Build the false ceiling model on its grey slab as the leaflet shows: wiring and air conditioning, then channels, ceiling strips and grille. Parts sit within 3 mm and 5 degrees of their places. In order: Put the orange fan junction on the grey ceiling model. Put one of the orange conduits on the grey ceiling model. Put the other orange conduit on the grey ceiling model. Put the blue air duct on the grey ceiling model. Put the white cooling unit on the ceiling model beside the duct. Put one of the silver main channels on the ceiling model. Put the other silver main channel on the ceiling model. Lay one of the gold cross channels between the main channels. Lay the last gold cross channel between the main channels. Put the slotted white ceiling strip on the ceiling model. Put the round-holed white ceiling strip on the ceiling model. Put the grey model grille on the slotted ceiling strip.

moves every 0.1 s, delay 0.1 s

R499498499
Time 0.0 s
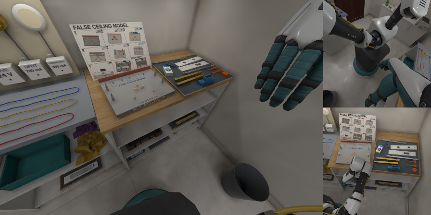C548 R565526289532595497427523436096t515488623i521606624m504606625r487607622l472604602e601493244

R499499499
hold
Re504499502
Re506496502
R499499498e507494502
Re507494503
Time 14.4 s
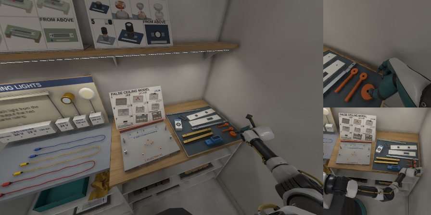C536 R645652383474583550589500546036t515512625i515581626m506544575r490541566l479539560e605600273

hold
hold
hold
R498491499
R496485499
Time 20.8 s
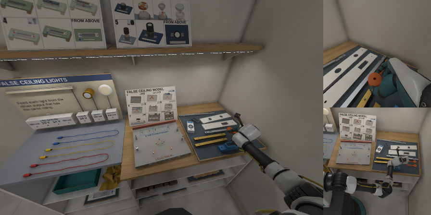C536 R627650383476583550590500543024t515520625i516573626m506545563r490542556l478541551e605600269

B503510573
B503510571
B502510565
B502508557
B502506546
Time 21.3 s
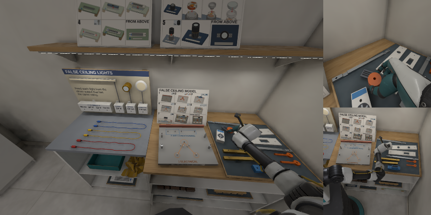C536 R628650382476583550590500543024t516520625i516573626m506545563r490543556l478542550e606601268

B501505532
B501503518
hold
hold
hold
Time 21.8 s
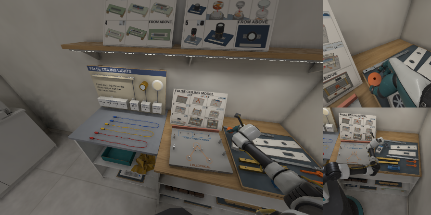C536 R628650383476583550590500543024t516520625i516573626m506545563r490543556l478542550e607601266

hold
hold
hold
hold
R491498496
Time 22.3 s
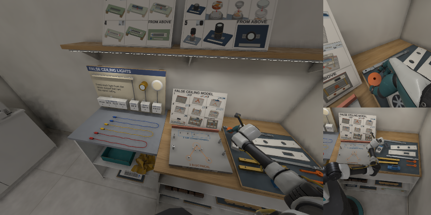C536 R628650383476583550590500543024t516520625i516573626m506545563r490543556l478542550e607600267

R482498492500501500500
R469498487500502500500
R459498484500502500500
R451498481500502500500
R447499479500503500500
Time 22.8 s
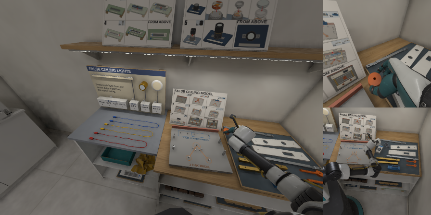C536 R615650378477583551591500541024t516520625i516573626m506545563r490543556l478542550e608601261

R445499479500503500500
R444499479499503500500
R445499480499503500500
R445499480500503500500
R445499480500502500500
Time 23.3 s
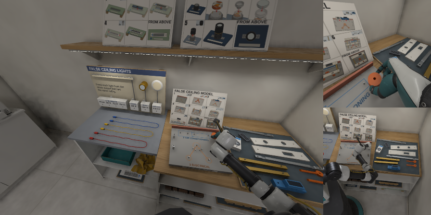C536 R588650367481583552594500535024t516520625i516573626m506545563r490543556l478542550e594620255

R445499480500502500500
R448499481500502500500
R454501483500502500500
R470507489
R485512494499501500500
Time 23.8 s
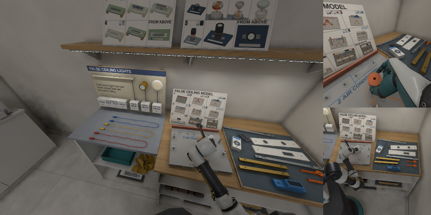C536 R566650359483583553595499532024t516520625i516573626m506545563r490543556l478542550e569635251

R496510498
hold
hold
hold
hold
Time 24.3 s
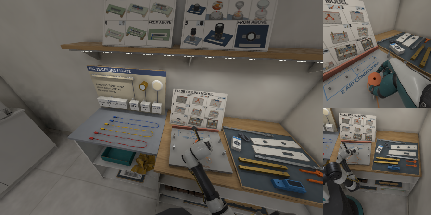C536 R563653358483584552595500531024t516520625i516573626m506545563r490543556l478542550e563637249

hold
hold
R499499500
R499499501
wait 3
R497501499
R496503499501500501500
